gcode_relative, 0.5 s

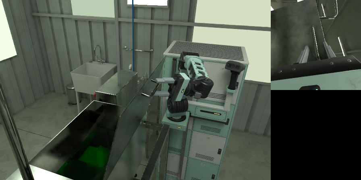R 797 -130 1827, 66 -73 19, 0 25 97, 49. Camera 1497 47 2201, -82 -31 -47, -35 94 0

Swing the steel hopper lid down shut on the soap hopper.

G91 G1 X6.3 Y-7.1 Z1.3 A-0.3 B-0.2 C0.2 S9.3
